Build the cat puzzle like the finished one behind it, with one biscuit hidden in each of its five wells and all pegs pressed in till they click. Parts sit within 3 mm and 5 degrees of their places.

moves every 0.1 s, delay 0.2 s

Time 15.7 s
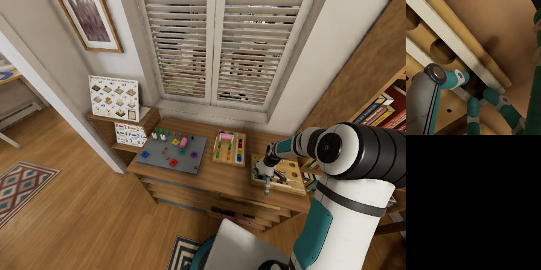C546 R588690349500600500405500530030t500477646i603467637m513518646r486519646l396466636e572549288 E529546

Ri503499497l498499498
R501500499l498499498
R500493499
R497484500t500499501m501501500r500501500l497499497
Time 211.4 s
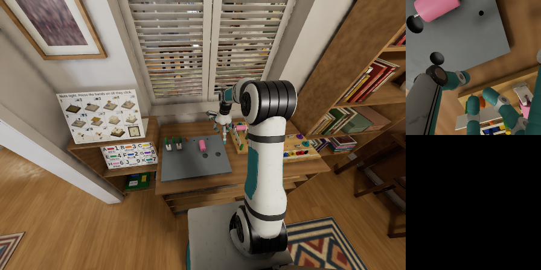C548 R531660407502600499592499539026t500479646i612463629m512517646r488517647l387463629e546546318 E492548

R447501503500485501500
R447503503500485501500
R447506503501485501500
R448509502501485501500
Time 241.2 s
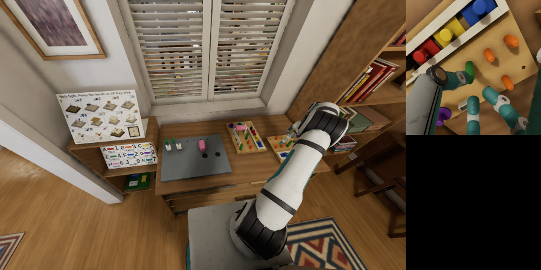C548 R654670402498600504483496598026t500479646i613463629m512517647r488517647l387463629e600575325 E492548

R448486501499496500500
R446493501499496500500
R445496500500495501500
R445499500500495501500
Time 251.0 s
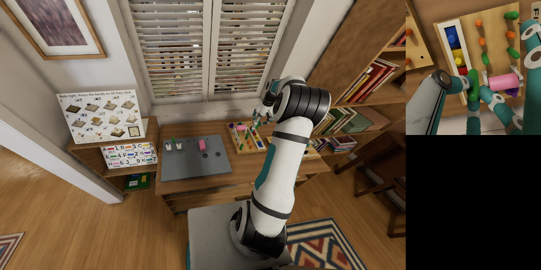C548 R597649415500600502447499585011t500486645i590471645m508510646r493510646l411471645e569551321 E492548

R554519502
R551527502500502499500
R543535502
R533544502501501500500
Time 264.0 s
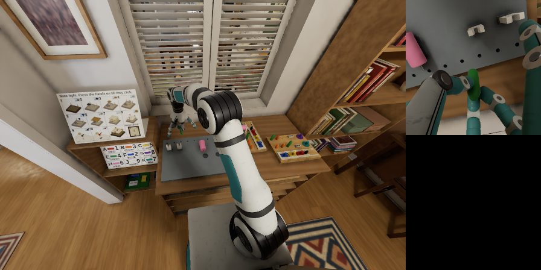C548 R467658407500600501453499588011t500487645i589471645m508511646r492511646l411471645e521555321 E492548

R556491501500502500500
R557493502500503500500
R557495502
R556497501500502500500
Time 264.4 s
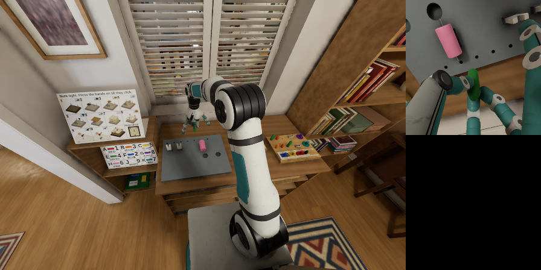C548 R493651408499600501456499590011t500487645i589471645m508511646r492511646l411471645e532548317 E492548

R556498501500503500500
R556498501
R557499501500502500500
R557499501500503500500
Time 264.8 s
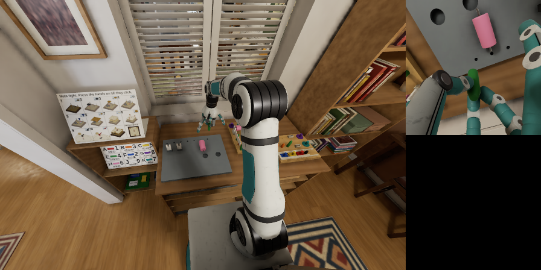C548 R514650410499600501459498591011t500487645i589471645m508511646r492511646l411471645e541545315 E492548

R557499501
R556499501500502500500
R556500501500503500500
R556500501t500534470m480471470
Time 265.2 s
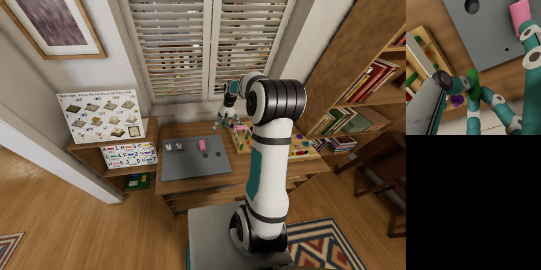C548 R537649411498600501463498593011t500487645i589471645m508511646r492511646l411471645e549544315 E492548

R557500502500502499500
R557500502501503499500
R556500501501503500500
R556499501500502500500
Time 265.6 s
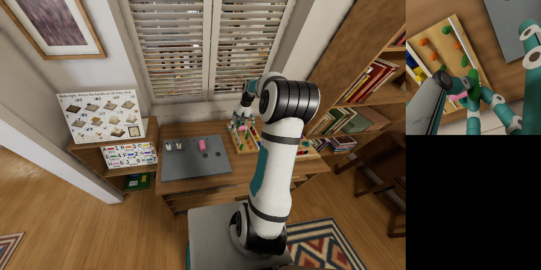C548 R564648412498600501466498594011t500487645i589471645m508511646r492511646l411471645e558546317 E492548

R557500501500502500500
R557500502500502500500
R556500501500502500500
R556502502501503500500
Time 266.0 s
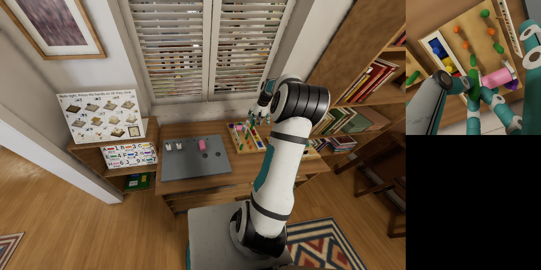C548 R588648414498600502470497595011t500487645i589471645m508511646r492511646l411471645e567549319 E492548

R555504501
R553511501500502500500
R548518501500502500500
R533522501
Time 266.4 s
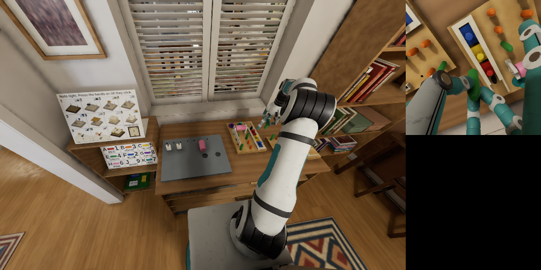C548 R612648415497600503473497596011t500487645i589471645m508511646r492511646l411471645e577556323 E492548

R516520500500501499500
R505512500
hold
hold
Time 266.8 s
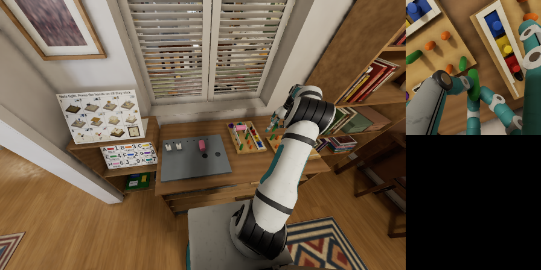C548 R625655415497600502475497597011t500487645i589471645m508511646r492511646l411471645e584564327 E492548

hold
hold
Rt500534471r521471470
R501502500
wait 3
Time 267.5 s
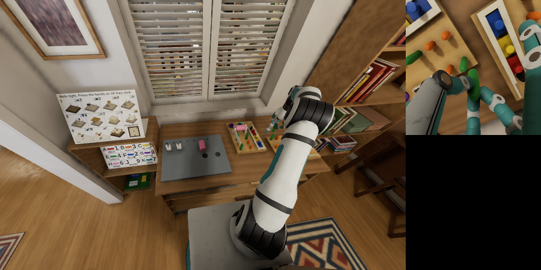C548 R626657416498600502475497597011t500487645i589471645m508511646r492511646l411471645e585564328 E492548

B500499500
B500490500
B500475500
B500460500
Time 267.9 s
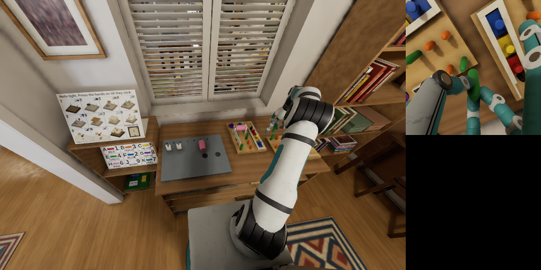C548 R626657416498600502475497597011t500487645i589471645m508511646r492511646l411471645e585564328 E492548

B500451500
B501449500
B501455500
B500467498
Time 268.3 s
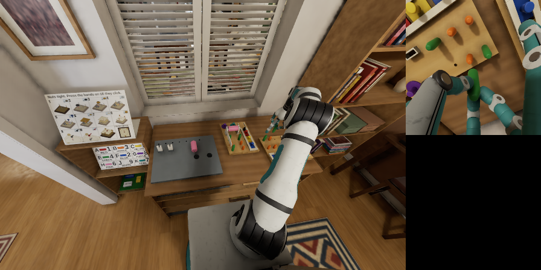C548 R627658416498600502475497597011t500487645i589471645m508511646r492511646l411471645e582565327 E492548

R488501503500500499500 B499482498
hold
hold
hold
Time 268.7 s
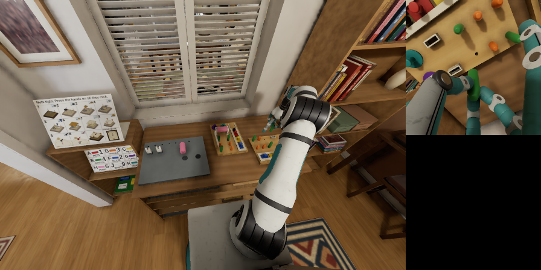C548 R619659418497600503475497597011t500487645i589471645m508511646r492511646l411471645e574565330 E492548

hold
hold
hold
hold
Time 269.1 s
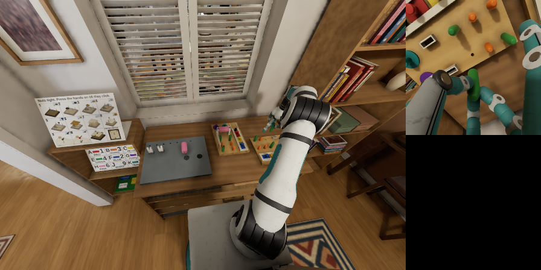C548 R620659418498600503476497597011t500487645i589471645m508511646r492511646l411471645e576565331 E492548

R499508499
R499518499t500533472m480470469
R498531499
R498538499
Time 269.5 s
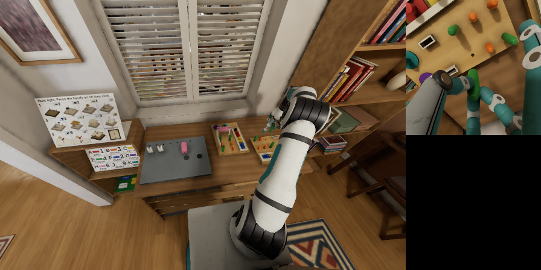C548 R620660419498600503476497597011t500487645i589471645m508511646r492511646l411471645e577566331 E492548

R498535499500500499500
R498523499
R499511499
R500503499501500500500
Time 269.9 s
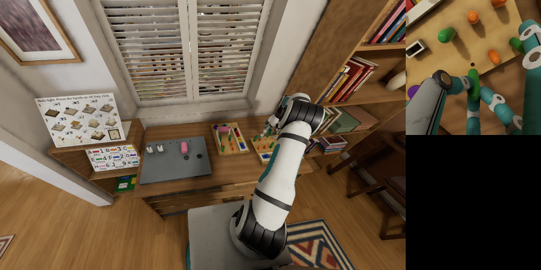C548 R619674418498600502476497597011t500487645i589471645m508511646r492511646l411471645e578571334 E492548

R500500499
hold
R499500499
hold
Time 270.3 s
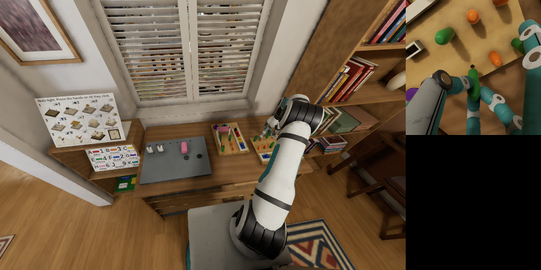C548 R619677419498600503476497597011t500487645i589471645m508511646r492511646l411471645e578571335 E492548

R498500499
R498499499
R498499499
hold
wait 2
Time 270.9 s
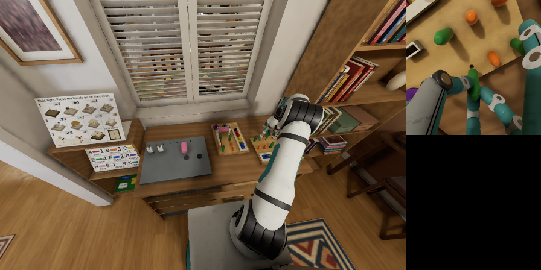C548 R619676419498600503475497597011t500487645i589471645m508511646r492511646l411471645e578571335 E492548

R501506499
R502512498500500499500
R501514498
R500512499
R499507500
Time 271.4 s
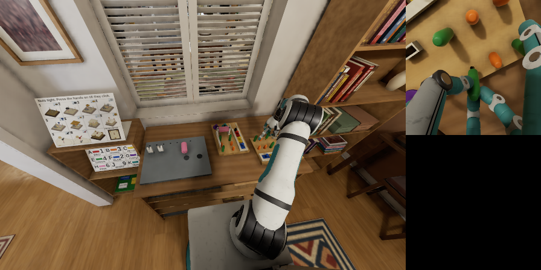C548 R619679418499600503475497597011t500487645i589471645m508511646r492511646l411471645e578572335 E492548

R499504499
hold
hold
R500506499
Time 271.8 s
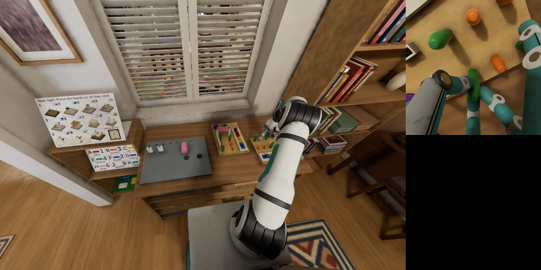C548 R619682419499600503475497597011t500487645i589471645m508511646r492511646l411471645e578573336 E492548

R500509499
R499512499
R499515498
R499515498t500535468m480472473r520472472
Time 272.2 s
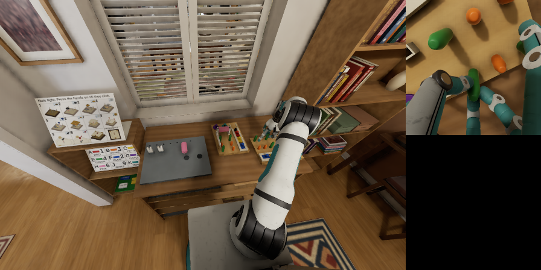C548 R620682419499600503475497597011t500487645i589471645m508511645r492510646l411471645e579574337 E492548

R500518498
hold
hold
R499514499
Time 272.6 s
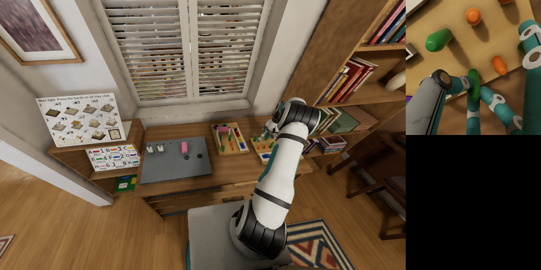C548 R620684420500600504475496597010t500487644i589471645m508511645r493510645l411471645e579575338 E492548

R499509499
R500505499
R500502498t500528479m484478481r516478481
R500501498t500511494m494492495r506492495
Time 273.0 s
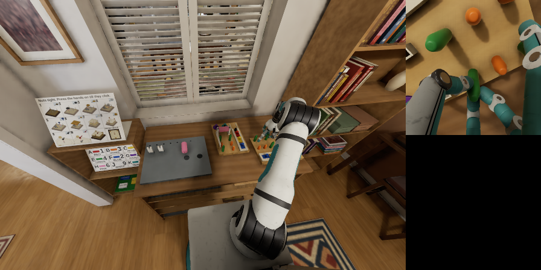C548 R620683419499600504475496597011t500487644i589471645m508511645r493510645l411471645e579575337 E492548

Rt500499500m500499500r500499500
Rm500500499r500500499
Rt500500499m500500499r500500499
Rt500500499m500500499r500500499
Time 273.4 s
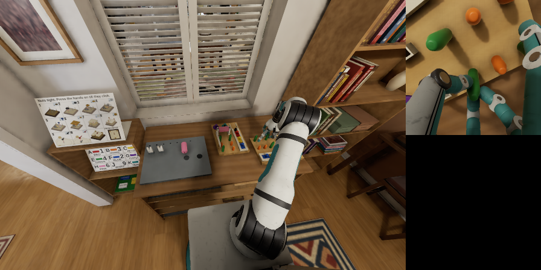C548 R619683419499600503475497597014t500484645i589471645m509512646r492511646l411471645e579574336 E492548

Rt500498499m501502499r499502499
Rm501502500
Rr499502500
Rt500501500r499501500
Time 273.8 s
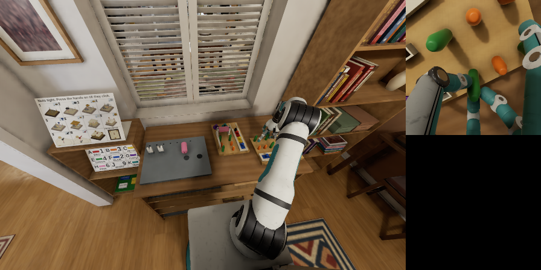C548 R619683418499600503475497597017t500483645i589471645m509513645r491513646l411471645e579574336 E492548

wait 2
R499492500r500499500
R499483500
R499475499t500499501i507498496m501501500r499501501l493498496
R496470498t500498501i512496493r499502501l488496493
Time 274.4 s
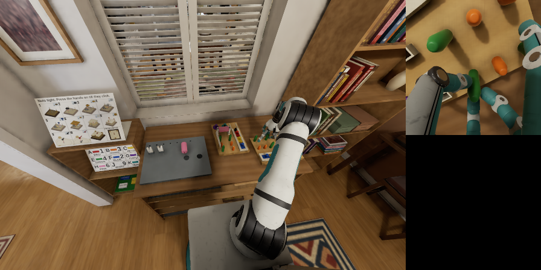C548 R619682418499600503475497597019t500483644i589471645m510515646r490514645l411471645e578574336 E492548

R483467496t500497502i513496492m502502501r498503501l485496491
R468467495t500499502i518494487m501500501r500501501l482494487
R456474493t500502499i513496490m499498499r502498499l488496490
R449483492499501500500t500500501i509497493m500499500r500499500l492498493
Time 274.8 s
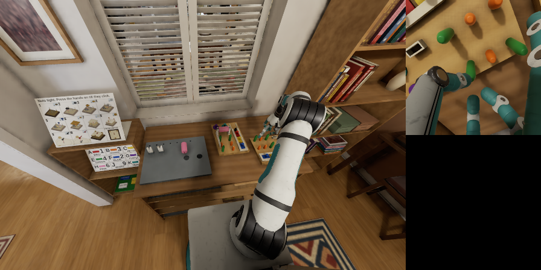C548 R616670418499600503475497597022t500482645i599468640m511516646r489515646l400467639e575567332 E492548

R446491492t500499500
R445496492
R445499491
R446500491500501501500
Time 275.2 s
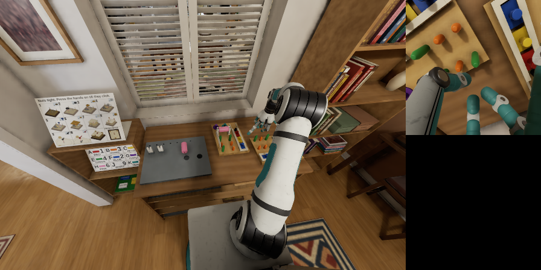C548 R596662415500600503476497597021t500481647i612463630m511515646r489515646l388464630e565556327 E492548

R446501491
R446502491
R446502491499500500500
R446502492499501500500
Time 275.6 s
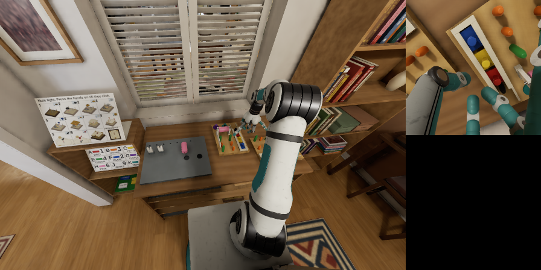C548 R572661411499600503477497597022t500481646i611464631m511515646r489515646l387464629e555550322 E492548

R446501492
R446501491
R446501491
R446502491500501501500
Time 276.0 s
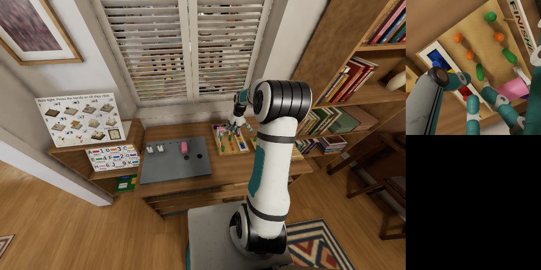C548 R549662408500600502478498598022t500481646i611464631m511515646r489515646l387464629e546547320 E492548

R446502492
R446502492
R447502491
R447502491499501500500
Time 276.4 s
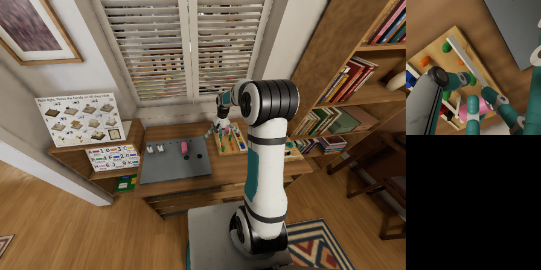C548 R525662404500600502479498598022t500481646i611464631m511515646r489515646l387464629e537546318 E492548

R447501492
R447501492
R447501491
R447502491500501501500
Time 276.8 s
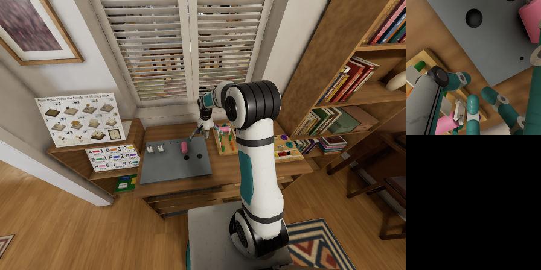C548 R505663401501600501480499598022t500481646i611464631m511515646r489515646l387464629e528547317 E492548

R447502492
R447502492
R447501491
R447501491500501501500
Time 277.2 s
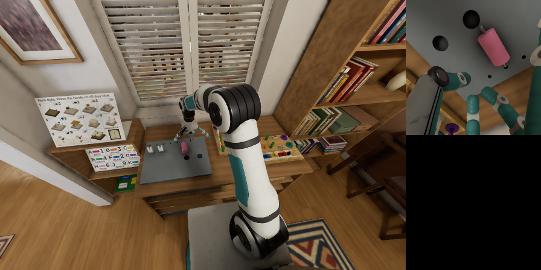C548 R478663397501600501481499598022t500481646i611464631m511515646r489515646l387464629e519550318 E492548

R447501492
R447502492
R447502491500501500500
R446502491
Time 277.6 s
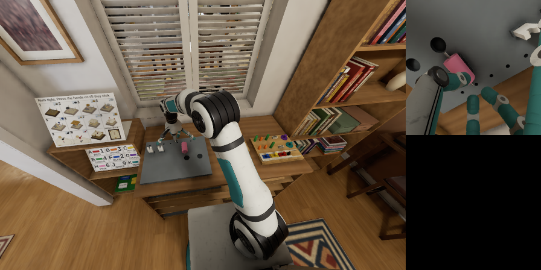C548 R455663393500600501482499598022t500481646i611464631m511515646r489515646l387464629e508556319 E492548

R447502492
R448504492
R449510492500501501500
R454516492
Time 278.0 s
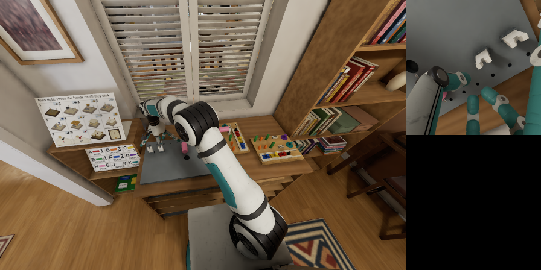C548 R432664389501600501483500599022t500481646i611464631m511515646r489515646l387464629e497565320 E492548

R470519494
R486518497500500501500
R496511499
hold
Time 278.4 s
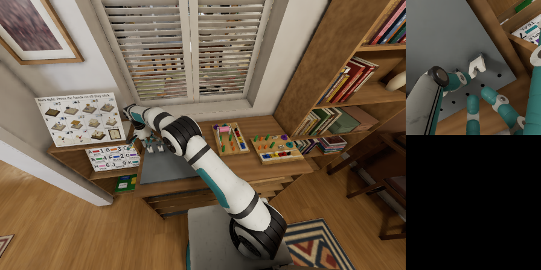C548 R413670386501600500484500599022t500481646i611464631m511515646r489515646l387464629e486579321 E492548

hold
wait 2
R502500499
R503500499
R503500500
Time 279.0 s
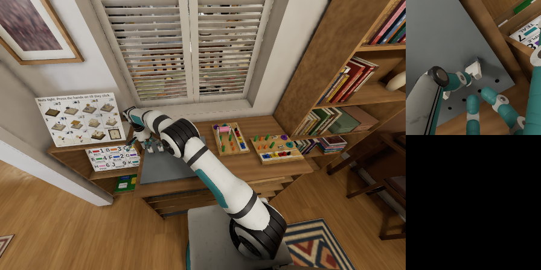C548 R411673386500600500484500599022t500481646i611464631m511515646r489515646l387464629e485581322 E492548

hold
hold
hold
R501506499
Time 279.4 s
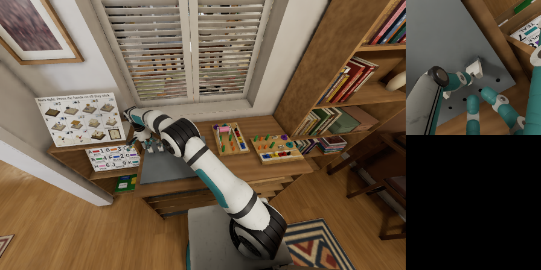C548 R412673386500600500484500599022t500481646i611464631m511515646r489515646l387464629e485581322 E492548

R501513499
R501521499
R501526499
R501522499
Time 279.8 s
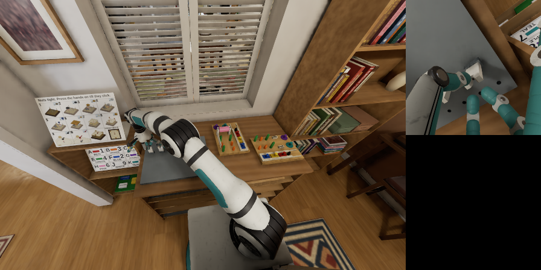C548 R412677386500600500484500599022t500481646i611464631m511515646r489515646l387464629e485582322 E492548

R502514499
R501505499
R501502499
R501500499
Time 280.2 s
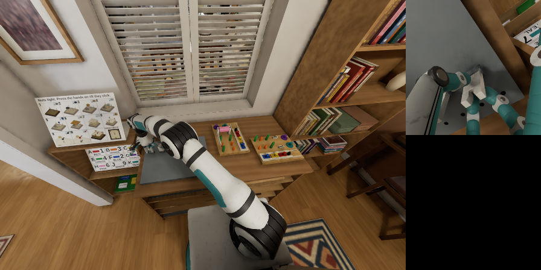C548 R412685386500600500484500599022t500481646i611464631m511515646r489515646l387464629e483586323 E492548

hold
Rt500501500m499499500r501500500
Rt500504500m497497500r503497500
Rt500504500
Rt500504500m497496500r503496500
Rt500504500m497496500r503496500
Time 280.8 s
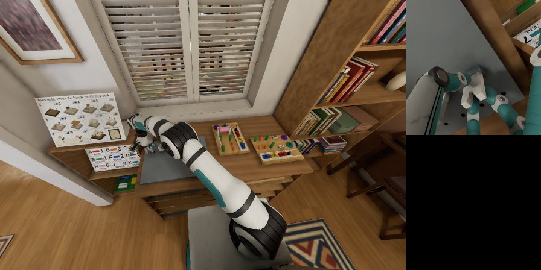C548 R412685386500600500484500599020t500482646i611464631m511514646r490514646l387464629e483586323 E492548

Rt500504500m497496500r503496500
Rt500505500m497496500r503496500
Rt500501499m499499499r501499499
Rt500512493i500501500m493491493r507491493l503500503
